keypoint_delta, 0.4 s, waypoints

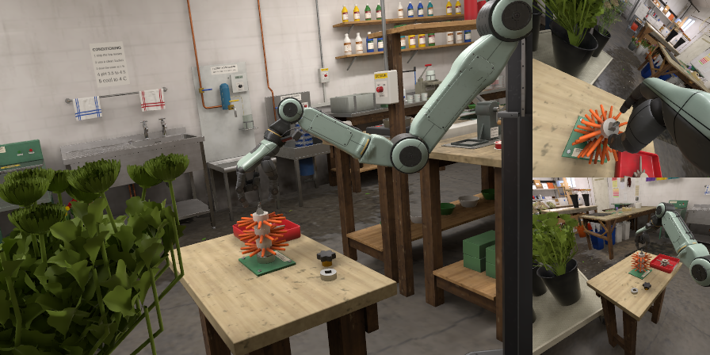R -61 315 1190, 0 100 0, -98 0 -19, 35, tips 20 19 149, 20 93 150, 8 53 89, -13 48 79. Camera 508, -3 21 98, 99 12 0

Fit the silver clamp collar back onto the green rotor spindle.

R560480449504500502495500500t500500500i500500500m500500501r500500499
